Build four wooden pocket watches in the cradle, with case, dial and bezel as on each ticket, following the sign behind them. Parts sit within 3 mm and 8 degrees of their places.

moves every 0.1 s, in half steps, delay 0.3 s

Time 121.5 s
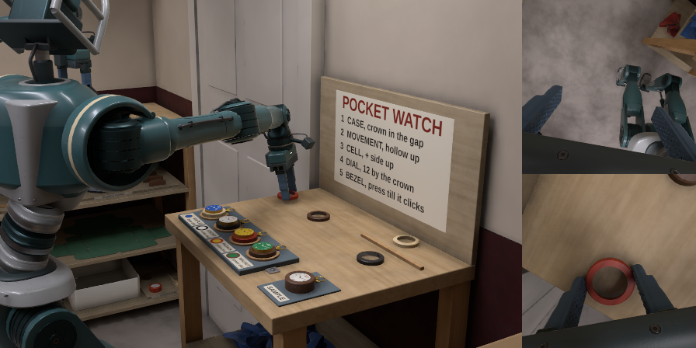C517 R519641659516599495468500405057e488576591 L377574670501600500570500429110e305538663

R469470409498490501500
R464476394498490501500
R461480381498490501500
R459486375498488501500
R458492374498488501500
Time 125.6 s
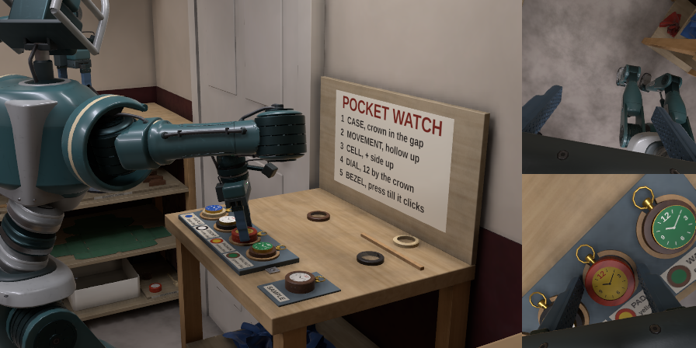C517 R492638581517599499494500400066e510565514 L377574670501600500570500429110e305538663

R567478499500494500500
R595484499500492497500
R612490500499492496500
R619494500499490496500
R621498498500490497500
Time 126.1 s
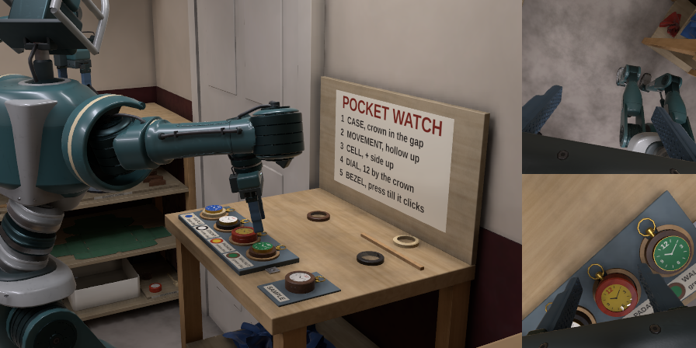C517 R505632581518598500497500400069e508564508 L377574670501600500570500429110e305538663

R621500498502490496500e501496504
R621500498501490494500
R622500500501490494500
R621502501501490494500
R621504501501490494500
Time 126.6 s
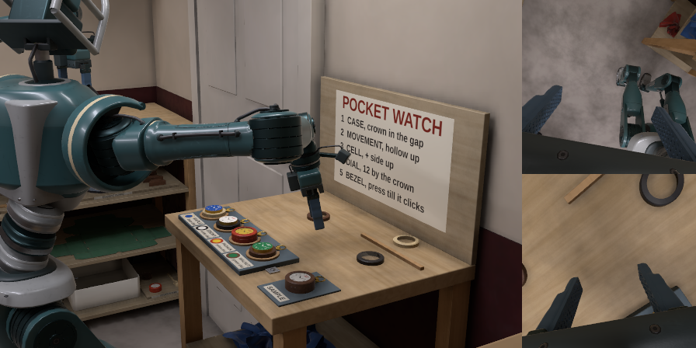C517 R539631581521598502507500400069e508564509 L377574670501600500570500429110e305538663

R618506501499490496500
R612510500500490497500
R601510502502490496500
R577512501501492494500
R551510502
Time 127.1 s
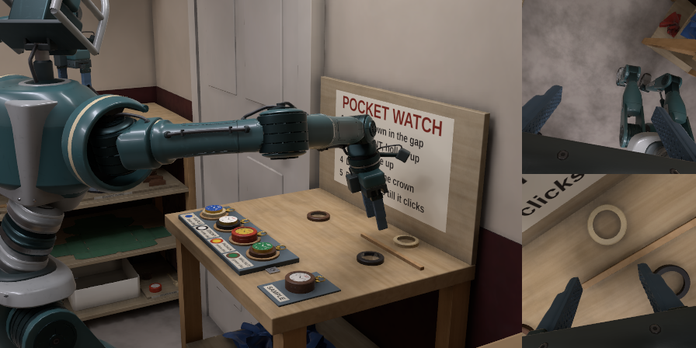C517 R568632582523597503515500401069e511565518 L377574670501600500570500429110e305538663

R525506502
R508504501
R501502502
hold
hold
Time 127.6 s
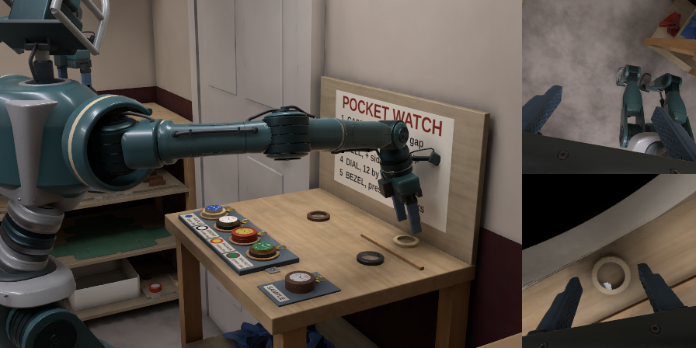C517 R584635582526597505519500402069e513569531 L377574670501600500570500429110e305538663

hold
R500516500
R500534500
R500538500
R500534500
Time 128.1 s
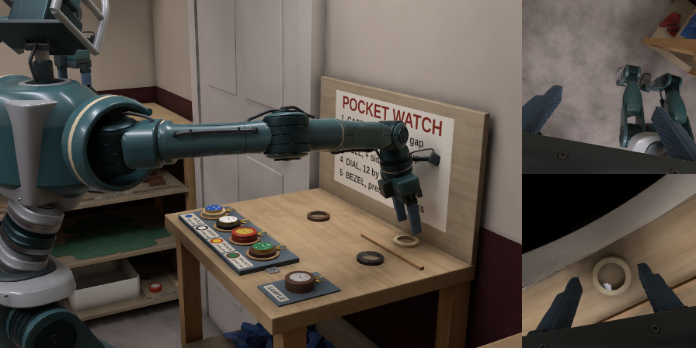C517 R584635582526596505519500402069e513569531 L377574670501600500570500429110e305538663

R500522500
R500512500500498500477
hold
hold
hold
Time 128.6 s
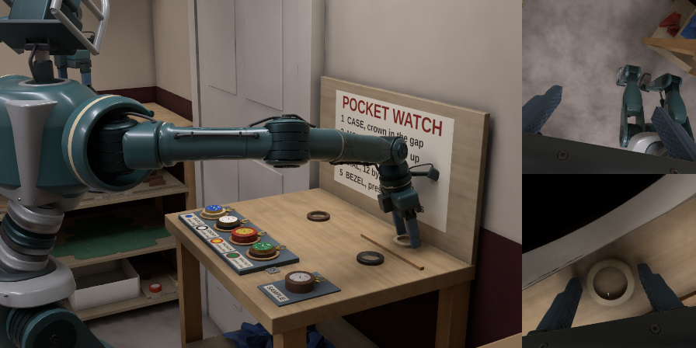C517 R584643582526597505520500402069e513573532 L377574670501600500570500429110e305538663

R500498500
R500488500
R496474501
R476458509
R453448518e494458468
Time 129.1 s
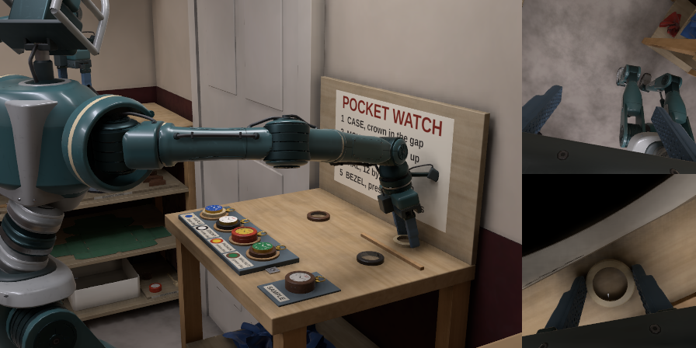C517 R584643582526597505520500402056e513573532 L377574670501600500570500429110e305538663

R423454530e492462460
R400464536e493470464
R391474541
R388480544
R386484545
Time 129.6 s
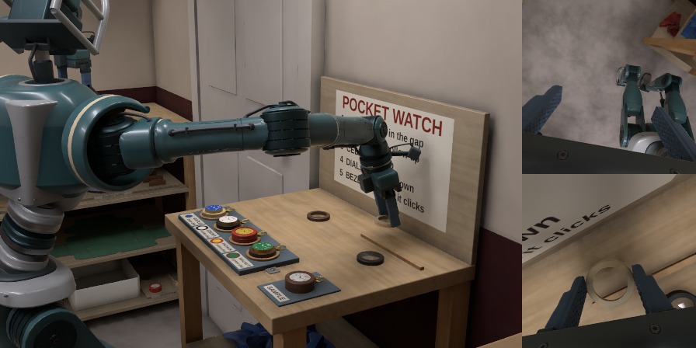C517 R568631588526596505520500402056e512564524 L377574670501600500570500429110e305538663

R385490543
R386492545
R386494545e501482530
R386496545e501476538
R386498545
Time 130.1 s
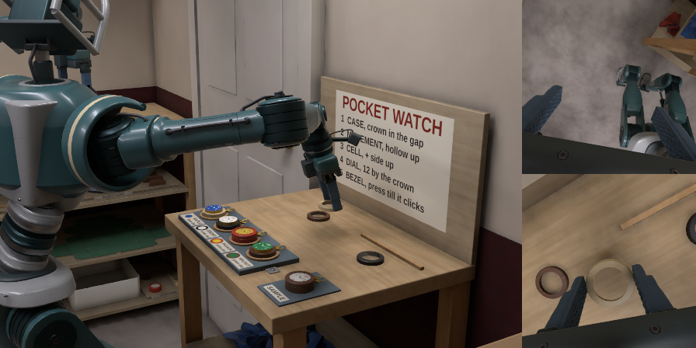C517 R539627598526596505520500402056e511561522 L377574670501600500570500429110e305538663

R385500543
R385500543
R385502543
R388504544
R394508541e484488584
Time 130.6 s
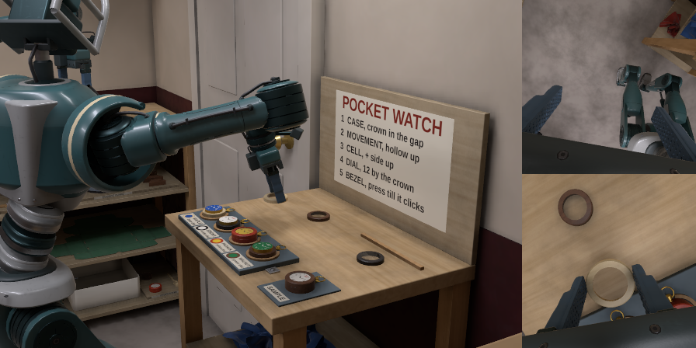C517 R507626610525597505520500402056e511556534 L377574670501600500570500429110e305538663

R404508538e478488583
R429508528
R452510517
R476506509
hold
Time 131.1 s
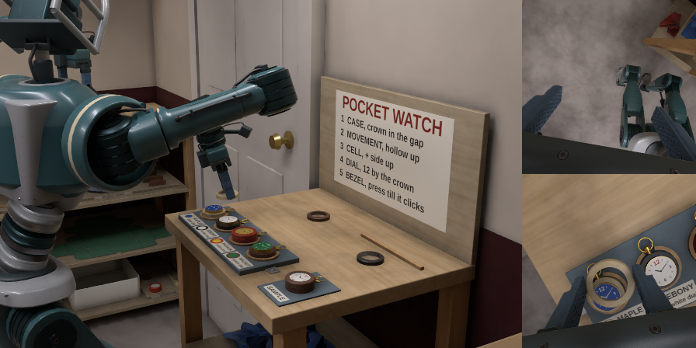C517 R478627621525597505520500402056e507553556 L377574670501600500570500429110e305538663

hold
R500500500
hold
R497506500
R493512498
R492516499
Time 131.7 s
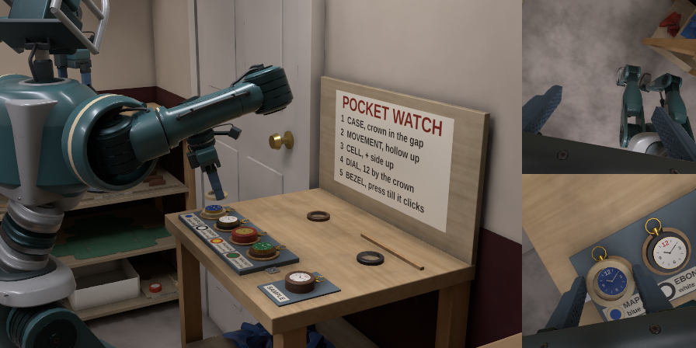C517 R474629622525597505520500402056e505553562 L377574670501600500570500429110e305538663

R494520499
R497524500
R499524498
R500520500
R500514500
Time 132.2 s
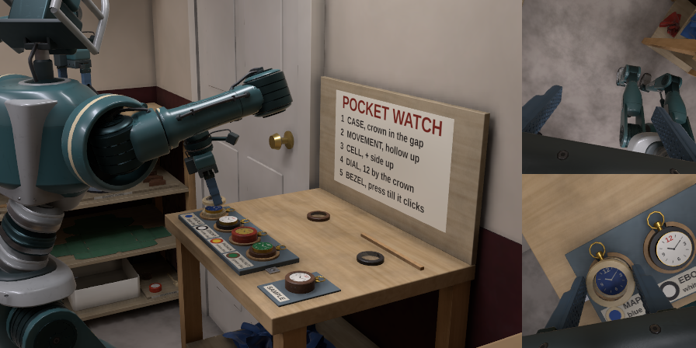C517 R472633622525597505520500402056e505556564 L377574670501600500570500429110e305538663

R500510500
R500506500
R500506500
R500510500
R500514500
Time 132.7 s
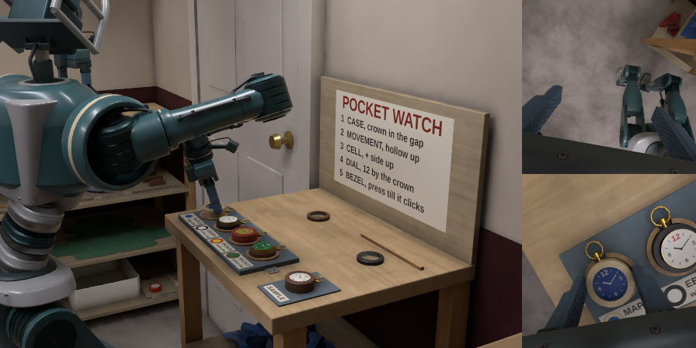C517 R472637622525597505520500402056e505558565 L377574670501600500570500429110e305538663

R500518500
hold
hold
hold
R500508500
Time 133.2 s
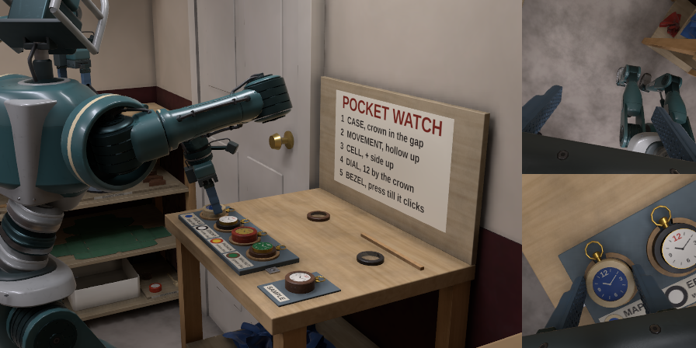C517 R472638622525597505520500402056e505558565 L377574670501600500570500429110e305538663

R500502500500500503510
R500500500
R500500500500500500500
hold
R500498500
R500488500
R506476501
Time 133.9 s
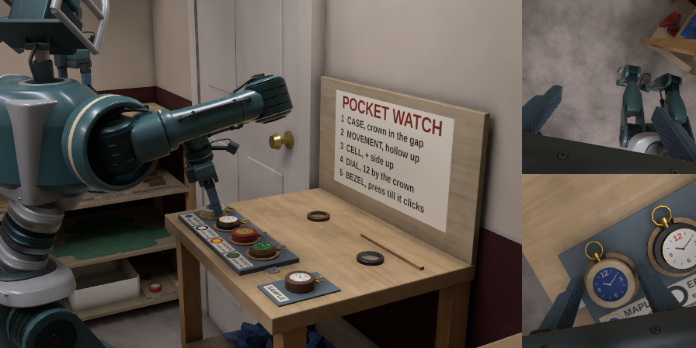C517 R472638622525597505520500402066e505558565 L377574670501600500570500429110e305538663

R533474502500502503503
R565478500498504507500
R594484500499506511500
R612492500499506514500
R619498500499506514500
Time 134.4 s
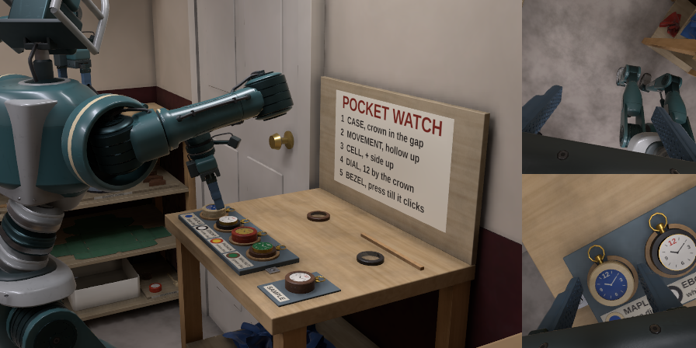C517 R475634622524597505520500402069e506557562 L377574670501600500570500429110e305538663

R618500501497508513500e508512470
R619504502497508513500e504512486
R616506502499506514500
R609510500499506514500
R599512501499506511500
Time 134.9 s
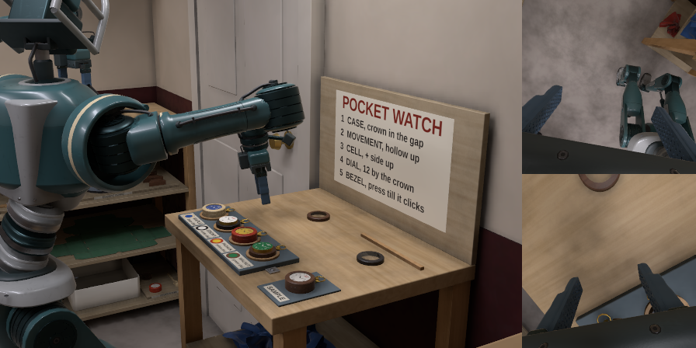C517 R508631623511599502512500401069e510560549 L377574670501600500570500429110e305538663

R574514501499504506500
R548514502500502503500
R524508501
R508504501500500500500
hold
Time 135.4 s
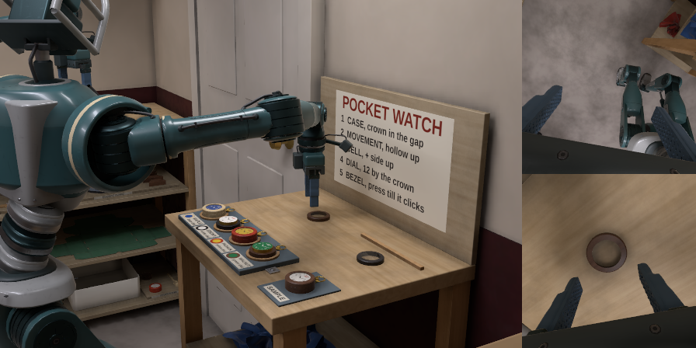C517 R534635623500600500507500400069e510567553 L377574670501600500570500429110e305538663

hold
R498516501
R500534500
R500540500
R500534500
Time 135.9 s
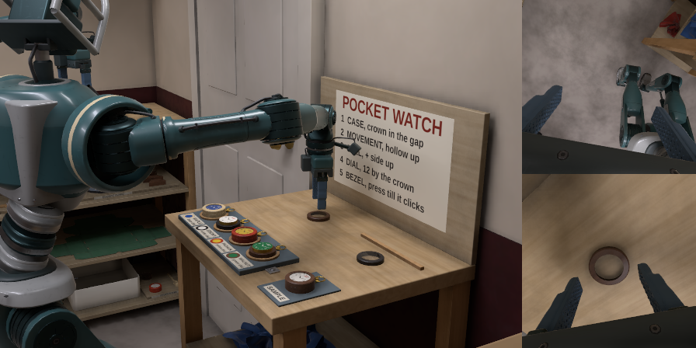C517 R536636624500600500507500400069e510567554 L377574670501600500570500429110e305538663

R500522500
R500512500500500500477
hold
hold
hold
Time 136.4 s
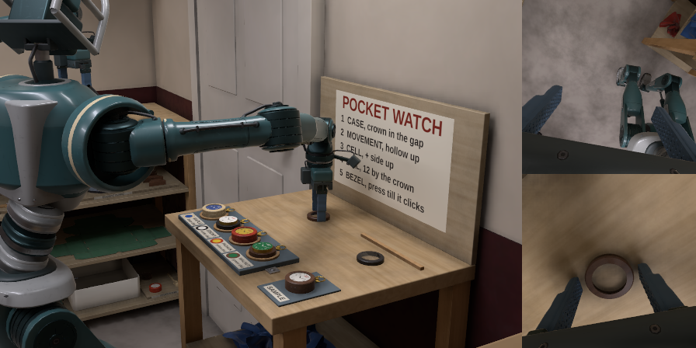C517 R536644624500600500507500400069e510572555 L377574670501600500570500429110e305538663

R500498500
R500486500
R497472497
R492456484
R481446464
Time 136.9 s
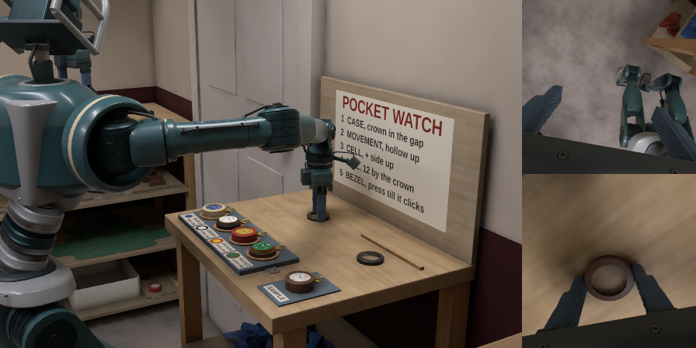C517 R536644624500600500507500400057e510572555 L377574670501600500570500429110e305538663

R469448437
R458456415e506468401
R451468403e500476393
R448480400e492486390
R448488400
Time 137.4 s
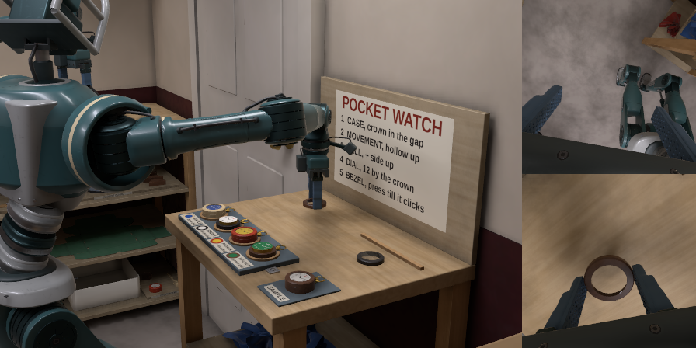C517 R532633616500600500507500400057e512565544 L377574670501600500570500429110e305538663

R448492397
R447498396
R448502397
R452506405
R458508415
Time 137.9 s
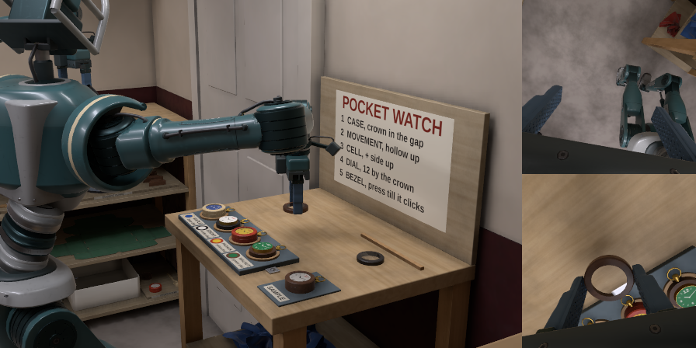C517 R519627589500600501507501400057e509563514 L377574670501600500570500429110e305538663

R466512434
R477512457
R489508478
R496502493
hold
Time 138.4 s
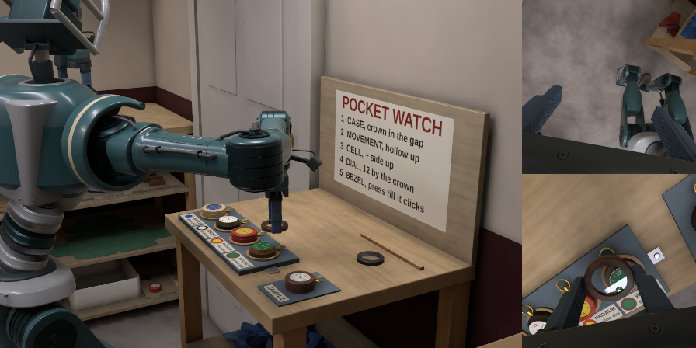C517 R506628563500600501507501400057e497571487 L377574670501600500570500429110e305538663

hold
R490506500
R482512500
R480516498
R483522498
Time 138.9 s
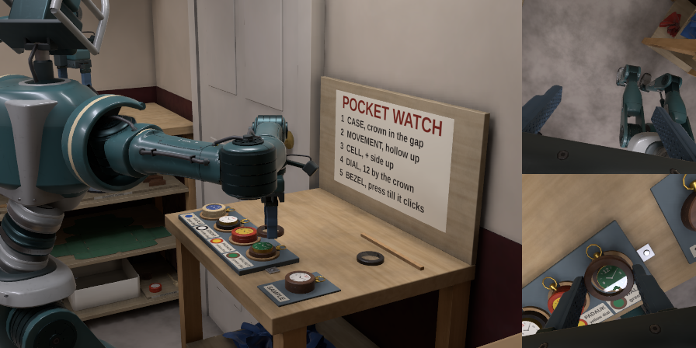C517 R505629561499600500507500400057e496572486 L377574670501600500570500429110e305538663

R492524499
R497524500
R500520500
R500514500
R500508500
